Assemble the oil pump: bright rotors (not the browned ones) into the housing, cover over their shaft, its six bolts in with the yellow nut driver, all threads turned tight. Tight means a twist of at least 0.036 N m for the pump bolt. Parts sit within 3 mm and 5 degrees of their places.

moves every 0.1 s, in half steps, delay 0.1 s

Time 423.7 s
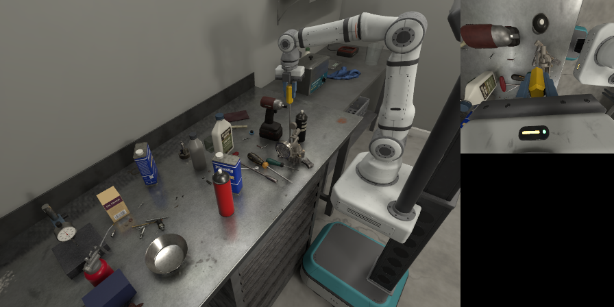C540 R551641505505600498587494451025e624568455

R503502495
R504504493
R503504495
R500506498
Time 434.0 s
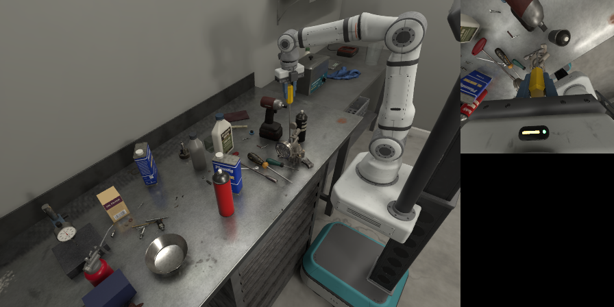C540 R550640504505600498595496530025e624568454

hold
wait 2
R500500498
R501502496
hold
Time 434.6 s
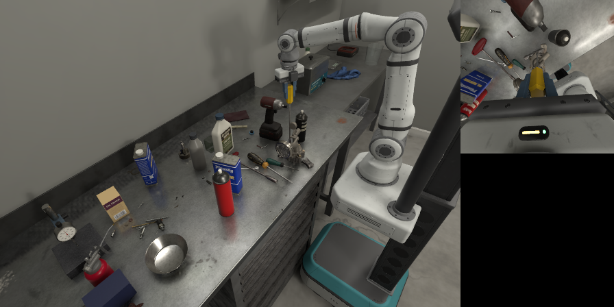C540 R550640504506600498595495530025e624568454

hold
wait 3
R500498502500498500500
hold
R500498502
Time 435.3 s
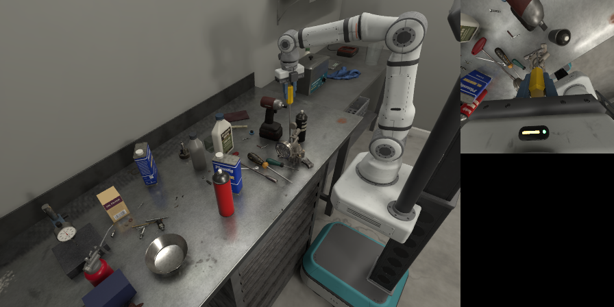C540 R550641504506600498595495530025e624568454

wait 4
R500500500
R502502500500502500500
R504502499
R506500499
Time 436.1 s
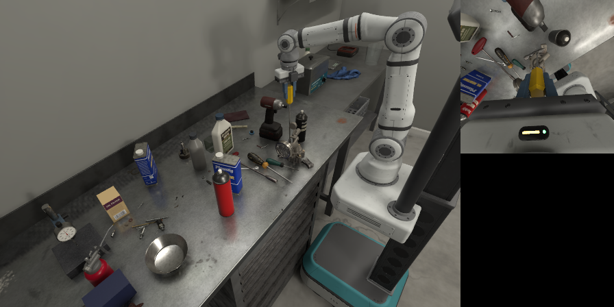C540 R550641504506600498595495531025e624568454

R509500498
R506502499
R502502500
R498504500
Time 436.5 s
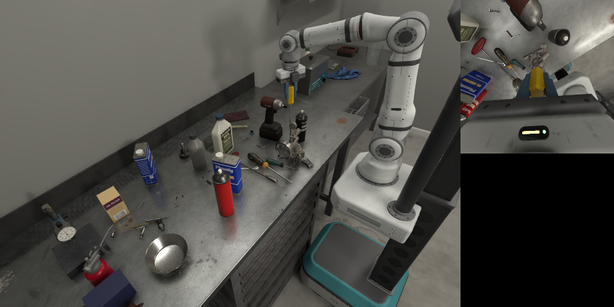C540 R551641504505600498595496530025e626568454

hold
hold
hold
R496498501503548497500
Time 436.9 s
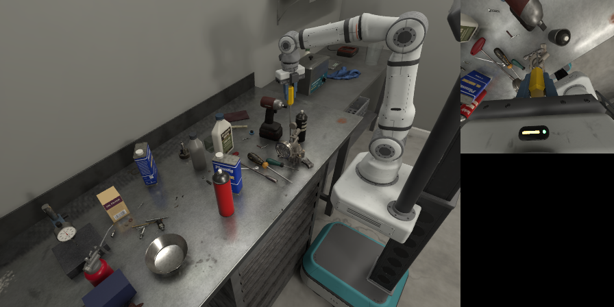C540 R551642504505600498595495530025e625568454

R500498502505598497500
R498500502507626495500
R502500498509628498500
R498500498509628496500
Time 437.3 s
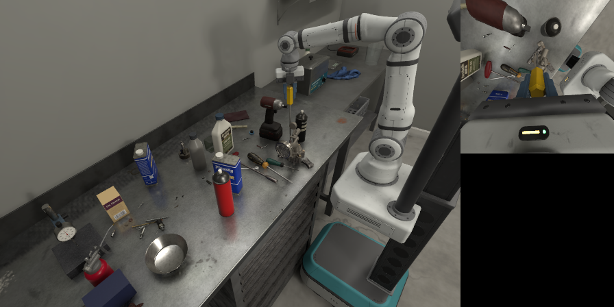C540 R551642504506600497597494477025e624568454

R502498502507622497500
R499498504505594497500
R502498500504564499500
R500500498504546499500
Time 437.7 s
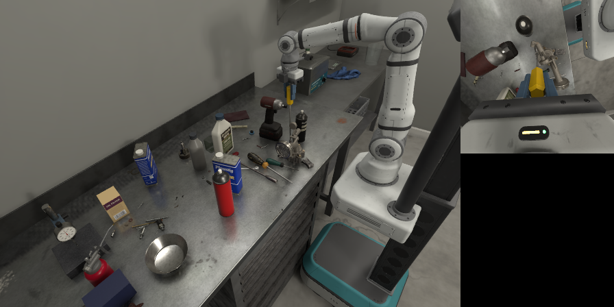C540 R551642504506600497550495414025e624568455

R500500498504542499500
R500500502502542498500
R500500502502548498500
R502498502504574499500
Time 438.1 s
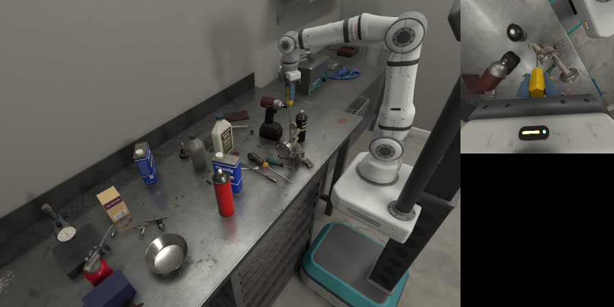C540 R551642504506600497517496402025e624568455

R500498500507604497500
R502498498509624498500
R498500500509628496500
R502498498509628498500
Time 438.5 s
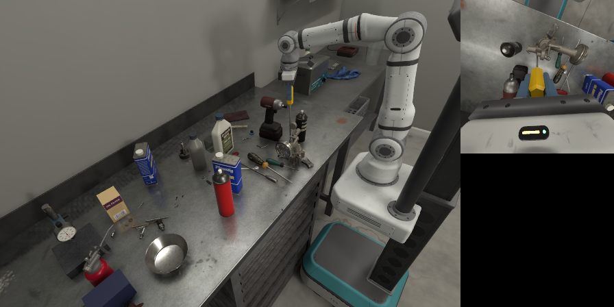C540 R551642504506600498448501415025e624568454

R502498502507628497500
R500498498509628498500
R497500503507628495500
R498500502507626495500
